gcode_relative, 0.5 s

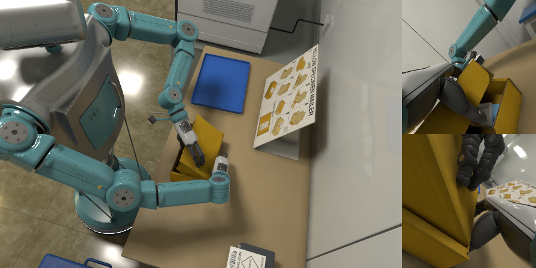R 554 0 876, -6 19 -98, 7 98 19, 88, tips 15 -5 124, 22 98 125, 4 99 125. L 450 -7 957, 28 -27 -92, -70 59 -39, 92, tips 14 6 124, 21 -102 124, 4 -101 125. Base. Camera 546 -470 1843, -8 54 -84, 96 26 7

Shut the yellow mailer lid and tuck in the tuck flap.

T1 G91 G1 X0.0 Y0.0 Z0.0 A0.0 B0.0 C0.0 S87.2
T1 M100 (thumb) -1.0 0.9 1.5
T1 M100 (index) -1.1 -3.0 1.1
T2 G91 G1 X-8.7 Y-8.0 Z-10.4 A13.7 B2.3 C0.7 S81.0
T2 M100 (index) -0.2 4.8 3.4
